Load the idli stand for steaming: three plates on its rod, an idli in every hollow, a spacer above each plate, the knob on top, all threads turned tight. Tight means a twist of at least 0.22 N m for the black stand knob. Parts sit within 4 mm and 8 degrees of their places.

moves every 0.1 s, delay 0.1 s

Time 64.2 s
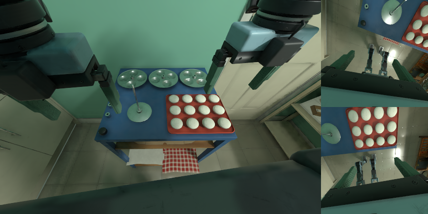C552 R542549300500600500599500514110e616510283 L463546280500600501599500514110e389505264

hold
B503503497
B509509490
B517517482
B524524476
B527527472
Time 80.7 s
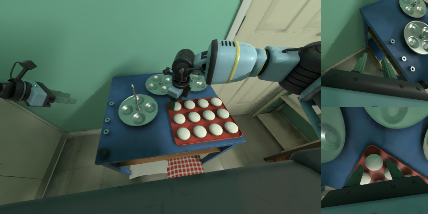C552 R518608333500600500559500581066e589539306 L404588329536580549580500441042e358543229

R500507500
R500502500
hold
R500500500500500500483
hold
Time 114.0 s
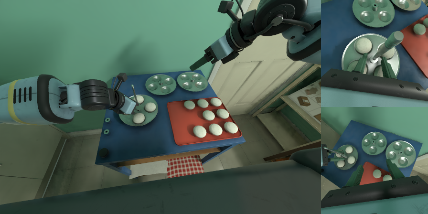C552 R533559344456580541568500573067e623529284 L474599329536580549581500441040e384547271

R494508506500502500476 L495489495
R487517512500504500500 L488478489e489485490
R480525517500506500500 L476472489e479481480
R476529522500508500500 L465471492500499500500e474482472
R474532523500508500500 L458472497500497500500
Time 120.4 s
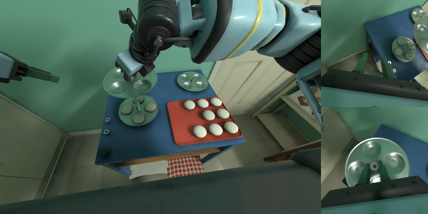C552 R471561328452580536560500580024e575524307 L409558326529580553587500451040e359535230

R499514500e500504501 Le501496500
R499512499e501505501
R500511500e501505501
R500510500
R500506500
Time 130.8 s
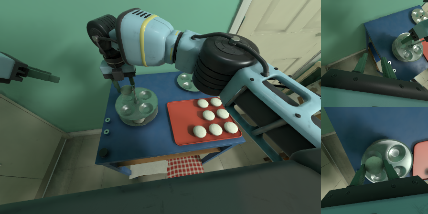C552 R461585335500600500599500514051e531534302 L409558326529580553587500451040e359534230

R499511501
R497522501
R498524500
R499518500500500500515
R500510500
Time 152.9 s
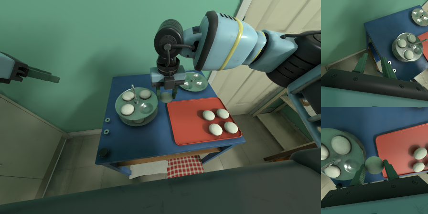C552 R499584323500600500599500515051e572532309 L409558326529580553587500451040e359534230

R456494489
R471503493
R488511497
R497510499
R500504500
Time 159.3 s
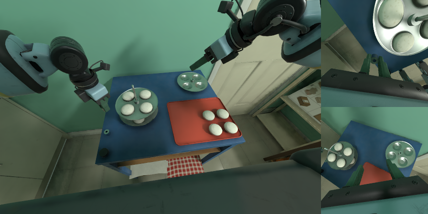C552 R533559345456580542569500573066e623535285 L446584317500600500580500441021e384530271

R500500500 L534460515
L536461516e534478518
L535463515e535477515
L534464515
L532468514
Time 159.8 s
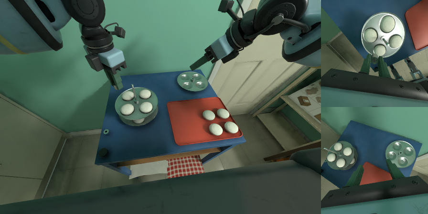C552 R533558344456580542569500573066e623534285 L465562325500600500580500441021e403517280

L523483510
L513498505
L505503503
L501502501
hold
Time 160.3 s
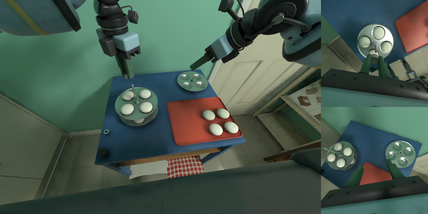C552 R533558344456580542569500573066e623534285 L472558328500600500580500440021e411516283

hold
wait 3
L503497500
L506494499
hold
L501498500
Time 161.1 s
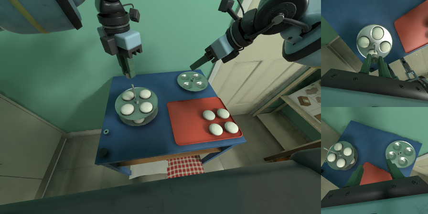C552 R533558344456580542569500573066e623534285 L473557328500600500580500440021e412515283

hold
hold
hold
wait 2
L500511500
L500522500
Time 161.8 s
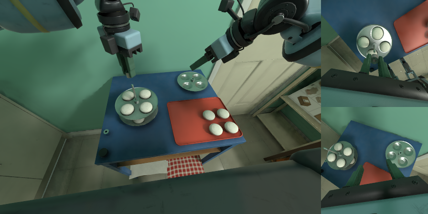C552 R533558344456580542569500573066e623534285 L473559328500600500580500440021e412516283

L500522500
L500517500e498505501
L500514500
L500512499
L500511500
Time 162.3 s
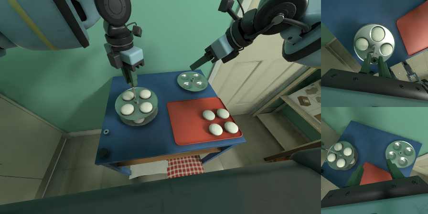C552 R533558344456580542569500573066e623534285 L473568328500600500580500441021e410520284

L500510500
L500506500
hold
hold
L500512500
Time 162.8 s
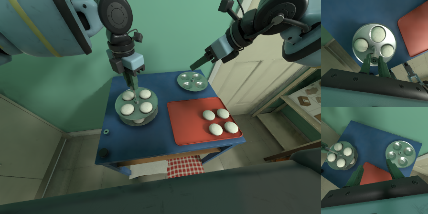C552 R533558344456580542569500573066e623534285 L473571328500600500580500441021e410522284

L500525500
L500532499
L500531499e498513502
L500524500e499507501
L500515500e499506501
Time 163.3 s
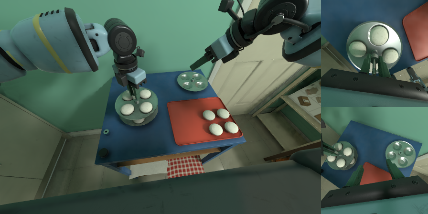C552 R533558344456580542569500573066e623534285 L473586328500600500580500441021e409528285

L500507500
L500503500500500500519
L500501500
hold
hold
hold
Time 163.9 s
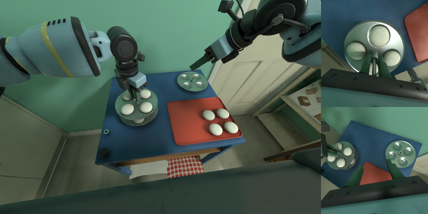C552 R533558344456580542569500573066e623534285 L473588328500600500580500441031e409530286

hold
hold
hold
R504510509500505500476 L500487500
R510521518500510500500 L497474500501500499500
R514531526500514500500 L484470499504499497500
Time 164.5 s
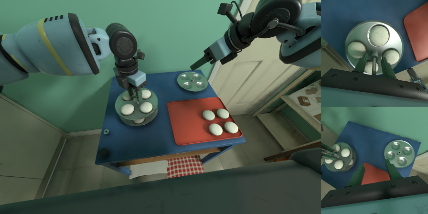C552 R535563348459580545574500567045e623536286 L473582328501600501580500441040e408527285

R517536531500517500500 L468473497507498495500
R517539533500518500500 L457478497510498494500e452492471
R518539533500519499500 L452483497511497493500e449497465
R519539533501519499500 L452486496511497492500e450504461
R518538533501518500500 L452486497512498492500e453506457
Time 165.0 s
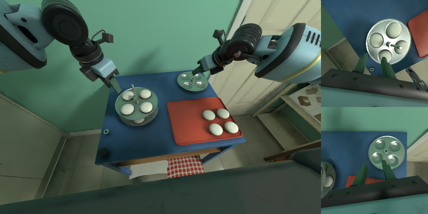C552 R544583366477580556592500539042e619544289 L451570326512597519583501444040e383525268

R516537531500517500500 L452486498512498493500
R513534528501515500500 L451485499511497493500
R507527521501509500500 L451487500511497492500
R502518514 L452486501511498492500
R500508507 L454486500511498493500
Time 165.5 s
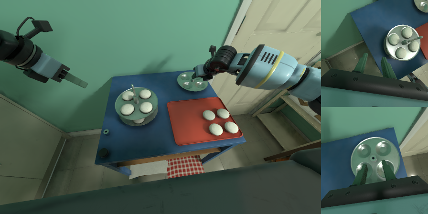C552 R549599380488580559598500519042e612550294 L424563326525588541586500448040e364531243

L457487501510497494500
L468490501508498495500
R500500500 L480494501505499497500
L490497500
hold
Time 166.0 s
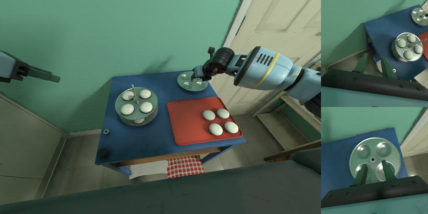C552 R549600380488579560598500519042e612551294 L409558326530580552587500451040e359535231

hold
hold
R498505505
R495511510
R494516512
R495517512
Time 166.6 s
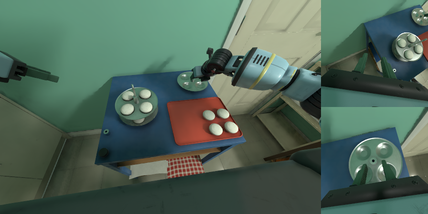C552 R547603383488580559598500519042e608553296 L409558326529580552587500451040e359535231

R497513510
R499508507500500499500
R499505503
R500502501500500500500
hold
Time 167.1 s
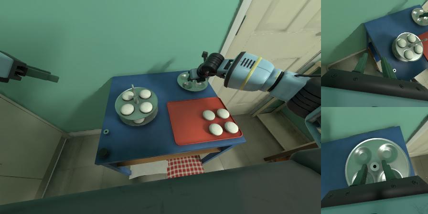C552 R546609387489580559598500519042e605555298 L409558326529580552587500451040e359535231

R500500499500500500460
R500500499500500500460
R500500500500500500468
hold
hold
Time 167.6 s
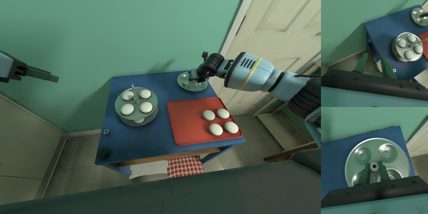C552 R546609387489580559598500519023e605555298 L409558326529580552587500451040e359535231

hold
R500486500e501490501
R497472498500499500500
R485464490500495500500 L500500500
R473465480500492500500
R465466475500489500500
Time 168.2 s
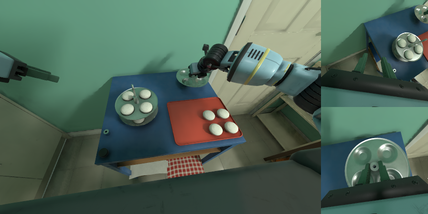C552 R540595382485580558597500526023e606548298 L409558326529580552587500451040e359535231

R462470473500487500500
R461472473500487501500
R461473472500488501500
R461473471500487500500
R461473471500487500500
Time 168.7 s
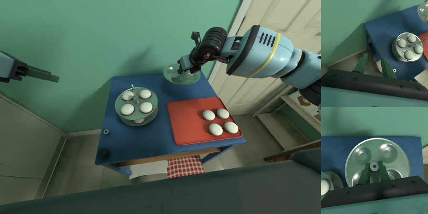C552 R520580366471580553588500548023e604542300 L409558326529580552587500451040e359535231

R461472472500487500500
R461473472500487500500e484484507
R461472471500487500500e483483507 Le499498498
R462473471500488500500e480485507
R461472471500488501500e478486507
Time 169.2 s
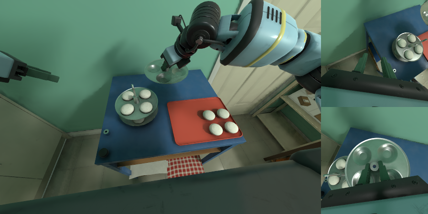C552 R499565350460580545574499568023e594534303 L409558326529580552587500451040e359535230

R461474471499487501500e477485507
R461477470500487500500
R460482469500487500500
R461494470500487501500
R464506472500488500500
